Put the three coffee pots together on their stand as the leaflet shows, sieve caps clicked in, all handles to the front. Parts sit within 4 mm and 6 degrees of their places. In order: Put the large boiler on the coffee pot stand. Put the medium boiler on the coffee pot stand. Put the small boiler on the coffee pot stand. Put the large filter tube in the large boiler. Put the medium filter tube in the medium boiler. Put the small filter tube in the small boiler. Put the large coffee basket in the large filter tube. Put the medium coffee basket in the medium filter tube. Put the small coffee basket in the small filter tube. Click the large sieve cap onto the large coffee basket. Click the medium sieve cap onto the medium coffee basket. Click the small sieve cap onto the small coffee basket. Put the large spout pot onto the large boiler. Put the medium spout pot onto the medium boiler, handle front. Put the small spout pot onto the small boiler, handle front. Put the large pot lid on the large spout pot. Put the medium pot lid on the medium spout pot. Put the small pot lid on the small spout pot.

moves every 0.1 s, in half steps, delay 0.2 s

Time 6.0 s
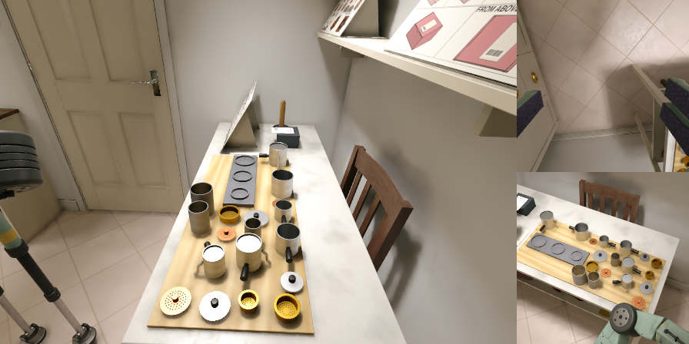C531 R368573267500600500517500598120e396554342

hold
B501501500
B504505500
B507511500
B511517500
B514521500
B517525500
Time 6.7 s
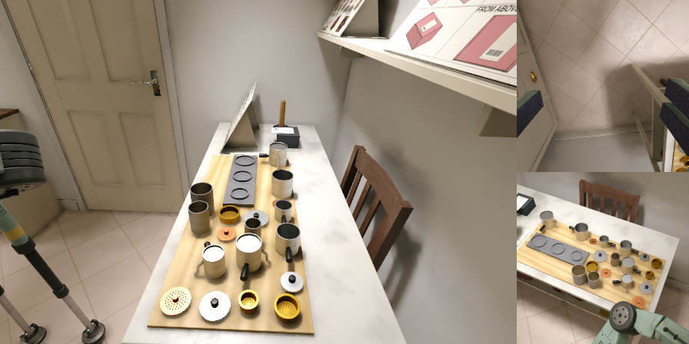C531 R370573269500600500517500598120e398554344

B520529500
B523534500
B525537500
B527539500
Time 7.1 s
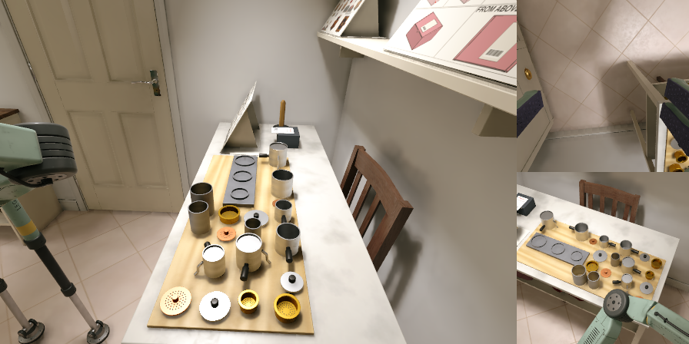C531 R379573278500600500517500598120e407554353

B528541500
B529543500
B529543500
B528542500
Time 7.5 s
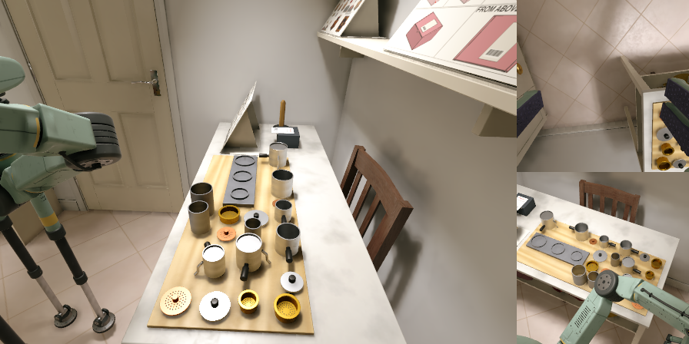C531 R395573295500600500517500598120e425554372

B528541500
B527540500
B527539500
B524536500
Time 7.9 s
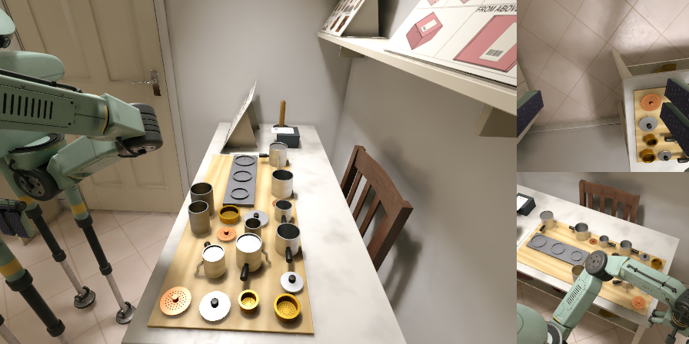C531 R410573310500600500517500598120e440554388

B522533500
B520529500
B517525500
B513520500
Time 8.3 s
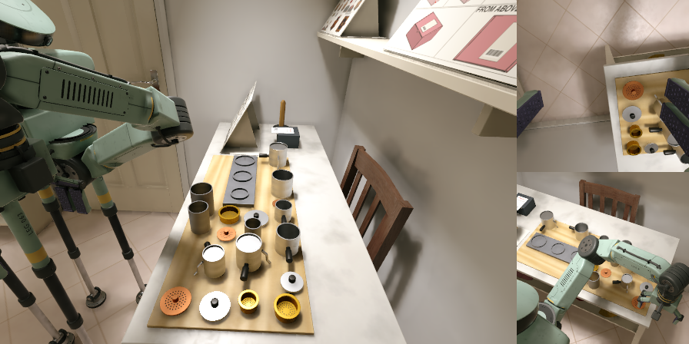C531 R422573322500600500517500598120e450554398

B510515500
B507509500
B503504500
hold
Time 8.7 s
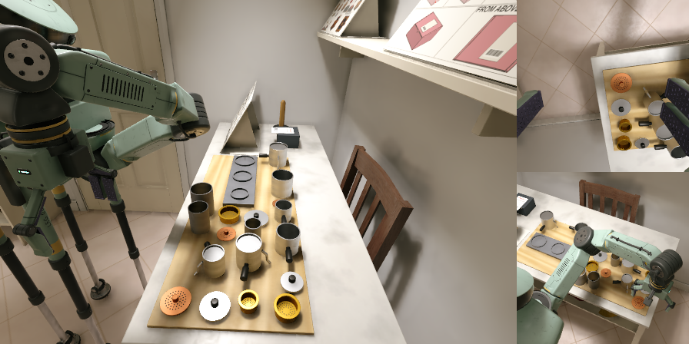C531 R430573331500600500517500598120e458554406

hold
hold
hold
hold
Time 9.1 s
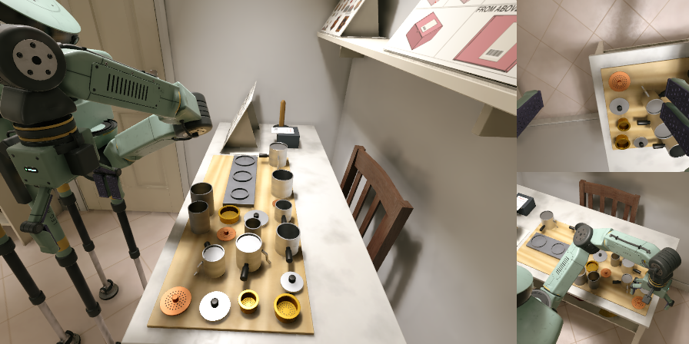C531 R430573331500600500517500598120e458554406

hold
R520506526500502500487
R542514554500504500500e521516558
R559518573500506500500e524520585
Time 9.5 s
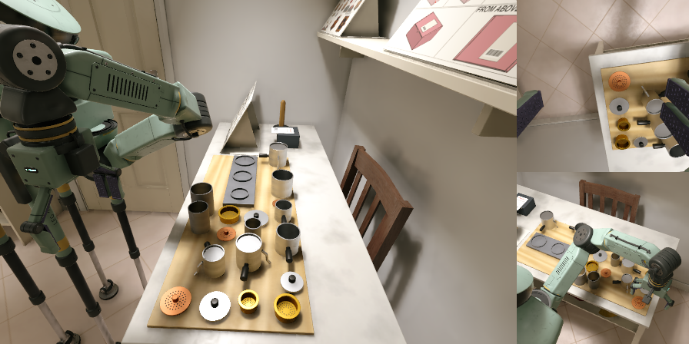C531 R430573332500600500518500598120e458554406

R565520582500508500500e521520595
R567522586502508500500e514520598
R567522586502506500500e506518598
R569520587502506500500e495510603
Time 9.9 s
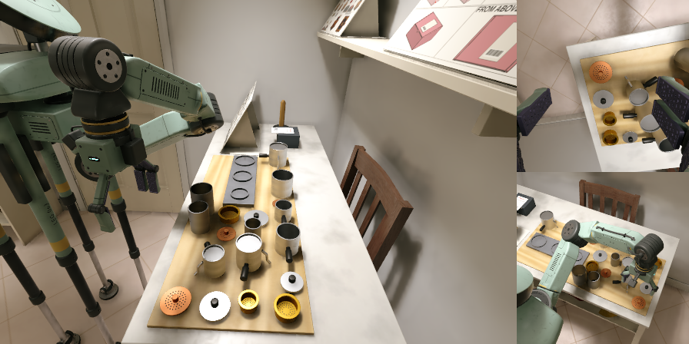C531 R443577348500600499522501597107e463558423

R567520584500506500500e478490608
R565522584502506500500e471490603
R565520586502508500500e470498592
R567522584500508500500e472508582
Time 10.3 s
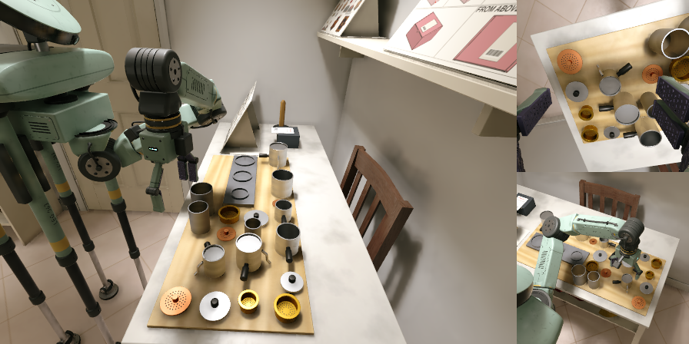C531 R458582366500600499527501596107e462560446

R569522587500506498500e467504578
R567522586502506498500e464502569
R565520584502506500500e470508558
R567520584500506500500e466502555
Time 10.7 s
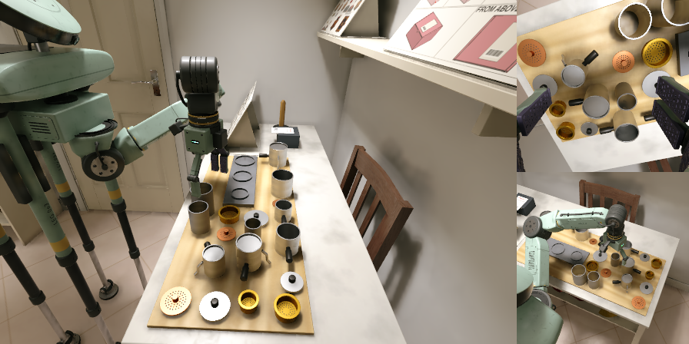C531 R473587385500600499532501595107e455561465

R567522584500506498500e469506550
R567520586502508498500e477514541
R567522584502508498500e474504534
R569524585500506500500e475502530
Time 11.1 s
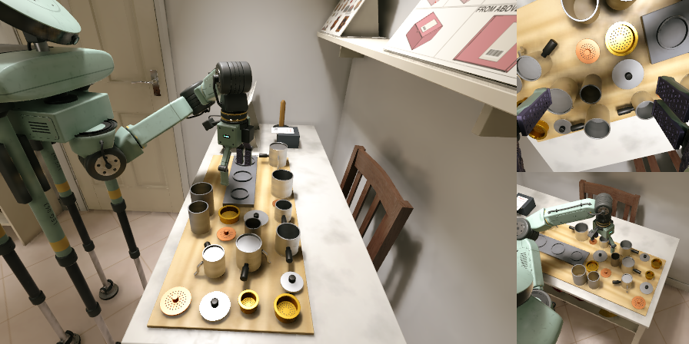C531 R487591404500600500537501593107e448562477

R565524584500506498500e484512526
R567526586500506498500e494526521
R565528582500506498500e499526516
R566530580502508498500e494508509
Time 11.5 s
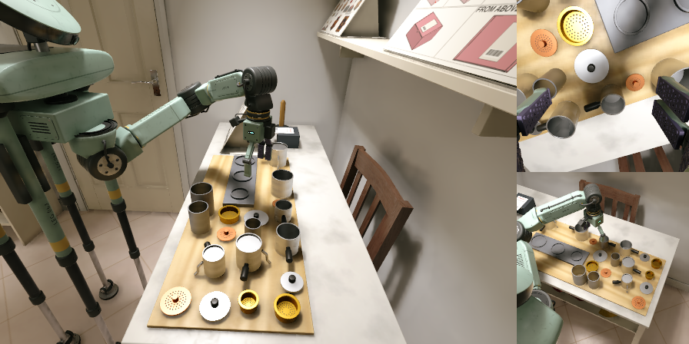C531 R502596422500600499542501591107e444564484

R567534584502508498500e493496505
R565538584502506498500e497504504
R560542577500506498500
R549548559
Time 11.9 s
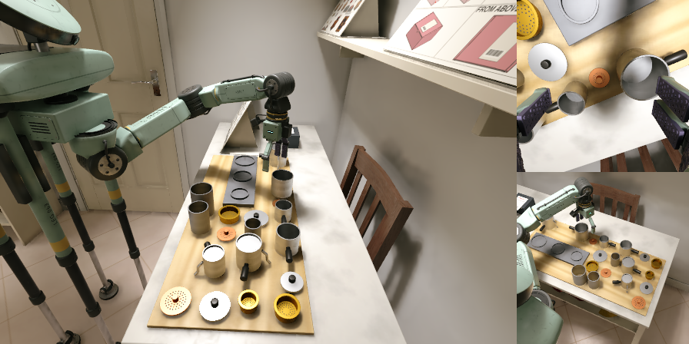C531 R516603440499600500547500588107e443567486

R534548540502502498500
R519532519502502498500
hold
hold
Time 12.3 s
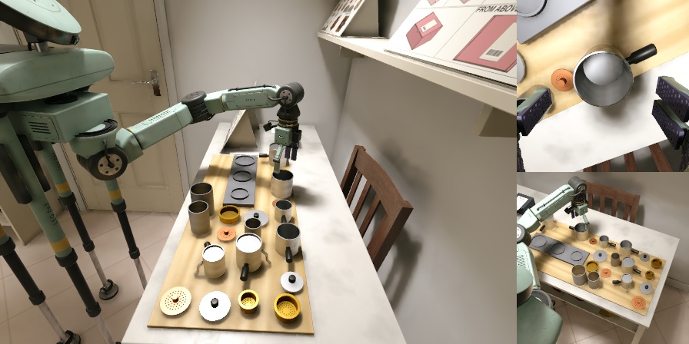C531 R525613452499600500550500587107e445573487

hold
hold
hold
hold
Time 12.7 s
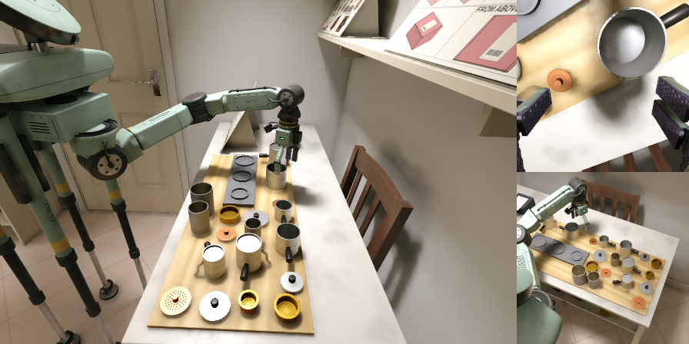C531 R526613452500600500550500586107e445574487

R487490528
R474484557e464488531
R471492566
R477508553
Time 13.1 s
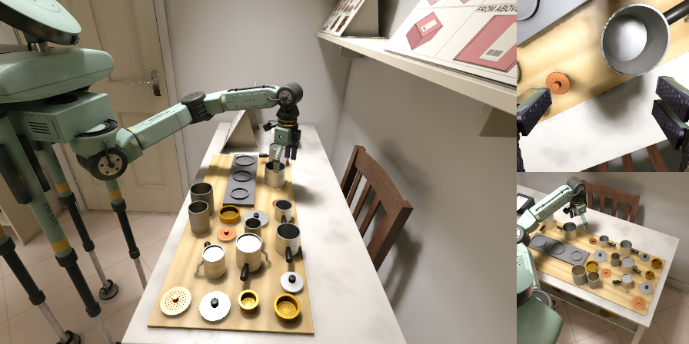C531 R523612458500600500550499586107e441572490

R487512530
R496504510
hold
R500500500500498500500
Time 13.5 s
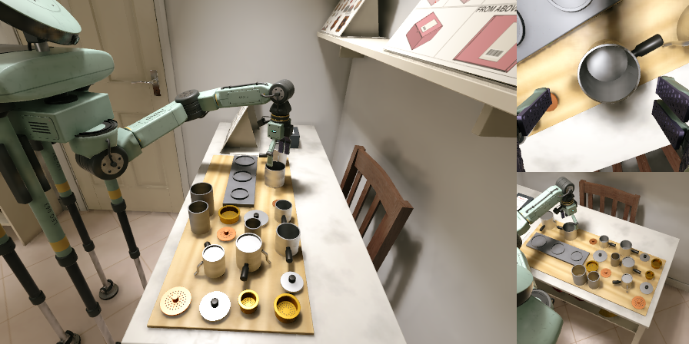C531 R520613465500600500550500586107e437574494

hold
hold
R496498510
R493500519
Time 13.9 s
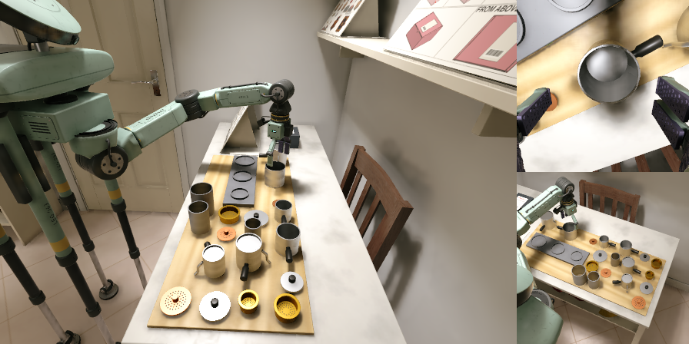C531 R520613465500600500550500587107e437574495

R495500517
hold
hold
hold
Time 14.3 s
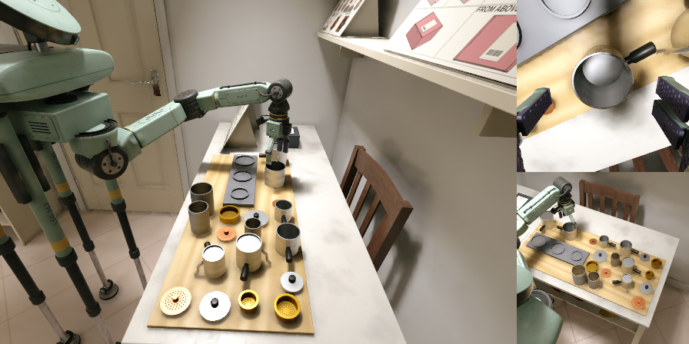C531 R519613468500600500550500587107e435574496

R500528500500502500485
R500554498
R500560500e496522510
R500544500500500502485e497514506
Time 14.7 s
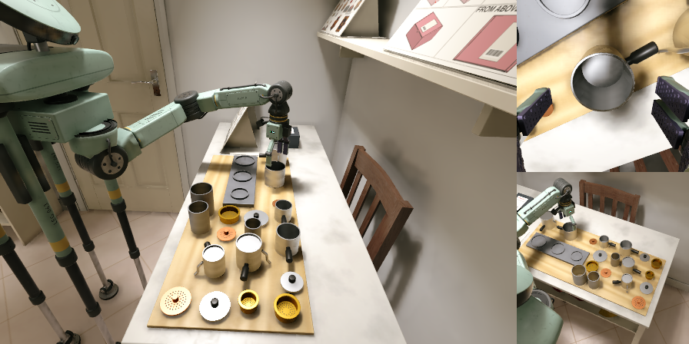C531 R519617468500600500550500586104e435575496

R498526500
R500514500
hold
hold
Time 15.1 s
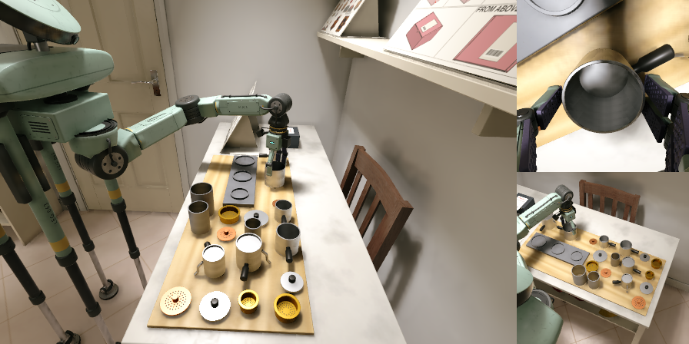C531 R519625468499600500550500586086e435579498

R500500500500498498483
hold
R500500500500500500500
hold
